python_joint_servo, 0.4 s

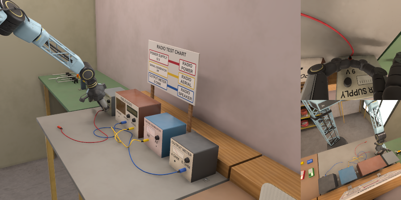R joints -25 87 -40 62 -106 -24 82, 996 58 43, 45 -7 -89, 45 88 15, 0, tips 0 -13 155, 30 126 156, 0 6 158, -30 126 155. Torso joints 745. Camera -293 -934 680, 83 44 -34, 48 -88 3
arm.servo_j([-0.443, 1.526, -0.701, 1.082, -1.845, -0.414, 1.437])
arm.gripper.move(0.000)
arm.move_thumb(0.000, -0.013, 0.155)
arm.move_index(0.030, 0.126, 0.156)
arm.move_middle(0.000, 0.006, 0.158)
arm.move_ring(-0.030, 0.126, 0.155)
torso.move(0.745)

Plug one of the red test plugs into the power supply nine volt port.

arm.gripper.move(0.018)
arm.move_thumb(0.000, -0.021, 0.158)
arm.move_index(0.030, 0.124, 0.157)
arm.move_middle(0.000, 0.019, 0.160)
arm.move_ring(-0.030, 0.124, 0.157)
